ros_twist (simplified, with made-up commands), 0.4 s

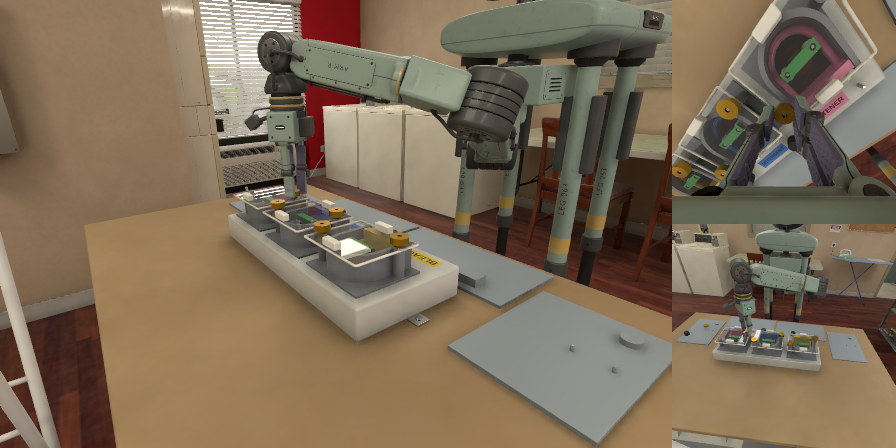R 693 -145 121, 0 0 -100, -78 -63 0, 24. Base. Camera 1073 501 309, -56 -75 -34, -79 61 -3

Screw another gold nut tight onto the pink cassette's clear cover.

twist: {linear: {x: -0.001, y: 0.000, z: 0.000}, angular: {x: -0.01, y: -0.01, z: -2.09}}
gripper: {position: 0.015}
cmd_vel: {linear: {x: 0.000, y: 0.000}, angular: {z: 0.000}}
